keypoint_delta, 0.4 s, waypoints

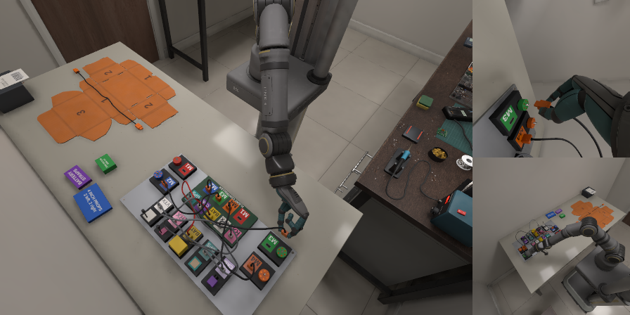R 153 595 202, -27 78 -57, 74 -21 -64, 5, tips 15 27 104, 13 51 105, 6 38 53. Base. Camera 696, 4 82 58, 100 -5 0

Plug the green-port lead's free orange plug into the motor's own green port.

R488549489469482498462491505t501517494i503482493m500500500 B500500500
